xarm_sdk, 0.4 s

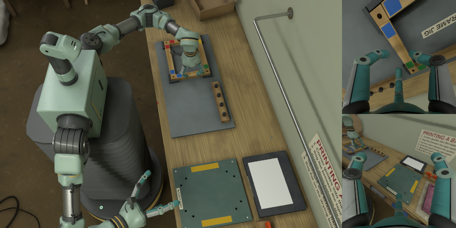R 357 -382 285, 73 64 -25, 53 -76 -38, 142, tips 0 -82 147, 71 41 147, -71 41 147. L 465 308 59, 2 5 -100, -18 98 5, 51, tips 0 33 147, 28 -17 147, -29 -17 147. Base. Camera 465 -700 1347, -6 51 -86, 100 2 -6
right.set_servo_cartesian([357.0, -381.5, 285.5, -123.5, -62.9, -18.1])
right.set_gripper_position(850)
right.move_thumb(0.0, -81.8, 146.7)
right.move_index(70.7, 40.8, 146.7)
right.move_middle(-70.7, 40.8, 146.7)
left.set_servo_cartesian([464.6, 307.8, 59.3, 177.4, 1.9, -169.7])
left.set_gripper_position(302)
left.move_thumb(0.0, 33.3, 146.6)
left.move_index(28.4, -17.0, 146.6)
left.move_middle(-28.9, -17.0, 146.6)
base.move(0.0, 0.0, 0.0)

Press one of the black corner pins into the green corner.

right.set_servo_cartesian([356.8, -381.4, 285.6, -123.5, -63.0, -18.1])
left.set_servo_cartesian([544.2, 259.9, 92.3, 181.0, 6.3, -169.4])
left.set_gripper_position(301)
left.move_thumb(0.0, 33.8, 146.8)
left.move_index(28.7, -16.9, 146.6)
left.move_middle(-29.6, -17.0, 147.0)
